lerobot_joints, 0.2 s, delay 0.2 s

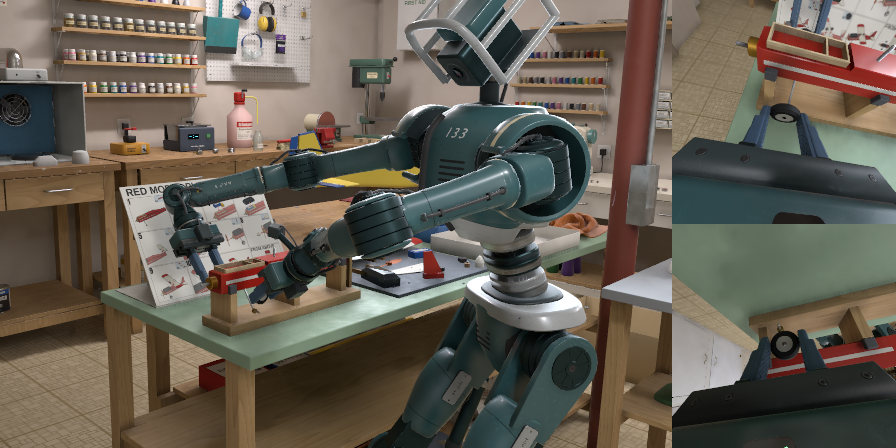R joints 73 36 -82 35 -63 100 58, 523 -308 87, -34 55 -76, -86 -51 1, 38. L joints 78 15 -108 102 -155 35 -116, 441 -135 91, 41 -68 -61, -86 -51 -1, 38. Torso joints 390. Base. Camera 680 1243 517, -27 -94 -19, -96 27 2
{"right_j1.pos": 72.9, "right_j2.pos": 36.2, "right_j3.pos": -81.7, "right_j4.pos": 35.2, "right_j5.pos": -62.7, "right_j6.pos": 100.3, "right_j7.pos": 57.8, "right_grip.pos": 35, "left_j1.pos": 78.0, "left_j2.pos": 14.8, "left_j3.pos": -108.4, "left_j4.pos": 102.2, "left_j5.pos": -155.4, "left_j6.pos": 34.8, "left_j7.pos": -116.2, "left_grip.pos": 34, "t1.pos": 390.5, "forward.pos": 0.0, "left.pos": 0.0, "turn_left.pos": 0.0}

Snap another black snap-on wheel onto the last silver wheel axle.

{"right_j1.pos": 71.3, "right_j2.pos": 32.9, "right_j3.pos": -82.0, "right_j4.pos": 29.4, "right_j5.pos": -63.4, "right_j6.pos": 99.1, "right_j7.pos": 54.1, "right_grip.pos": 26, "left_j1.pos": 73.8, "left_j2.pos": 13.9, "left_j3.pos": -108.7, "left_j4.pos": 99.7, "left_j5.pos": -159.1, "left_j6.pos": 34.2, "left_j7.pos": -115.8, "left_grip.pos": 0, "t1.pos": 390.5, "forward.pos": -0.1, "left.pos": -0.1, "turn_left.pos": 0.0}
